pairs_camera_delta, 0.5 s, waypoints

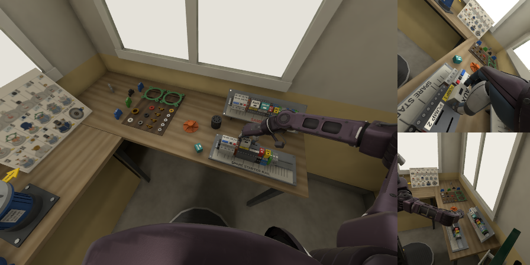R 210 41 639, -1 56 83, -95 -27 18, 21, tips 12 14 104, 13 58 105, 5 38 54, -9 36 48, -19 35 43. Base. Camera 666, 0 -56 -83

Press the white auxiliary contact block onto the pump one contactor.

position x=+1 y=+8 z=+10 rotation rx=-0.3 ry=+0.0 rz=+0.0 grip=-15 thumb thumb_x=+3 thumb_y=+36 thumb_z=-12 index index_x=+6 index_y=-33 index_z=-15 middle middle_x=+0 middle_y=+0 middle_z=+0 ring ring_x=+0 ring_y=+1 ring_z=-1 little little_x=+1 little_y=-1 little_z=+0 | base forward=+0 left=+0 turn_left=+0.0
